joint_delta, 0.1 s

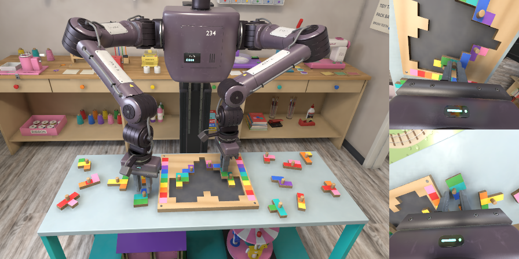R joints 102 32 -127 87 -60 11 -20, 526 -204 48, 0 0 -100, -24 -97 0, 24. L joints 100 20 -119 102 -63 4 -90, 436 70 57, -1 1 -100, -98 -18 1, 11. Torso joints 709. Base. Camera 1133 -96 651, -84 7 -53, 6 100 3

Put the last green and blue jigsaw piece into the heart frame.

R485496497489511493497500 L491497495494507492497490 B500500500
